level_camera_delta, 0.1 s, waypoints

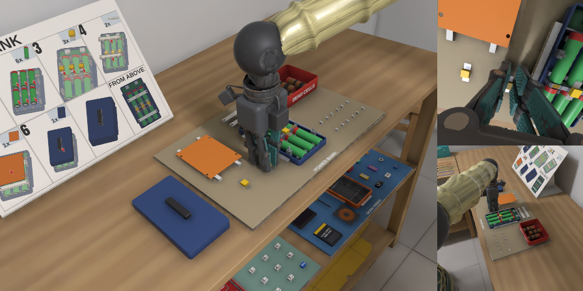R 40 527 587, 0 100 0, 73 0 69, 11. Camera 556, -6 64 77, 100 9 0

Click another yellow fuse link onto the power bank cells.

R500498500500499500489
